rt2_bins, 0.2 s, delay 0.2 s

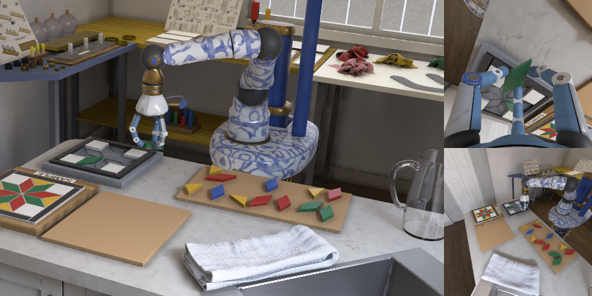R 475 -170 86, 0 0 -100, 100 8 0, 39, tips 0 -27 146, 23 14 146, -24 14 146. Base. Camera 2135 602 789, -88 -29 -36, -34 94 7

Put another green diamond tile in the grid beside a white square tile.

0 132 90 126 129 128 103 212 128 128 128 128 128 128 128 128 128 128 128 128
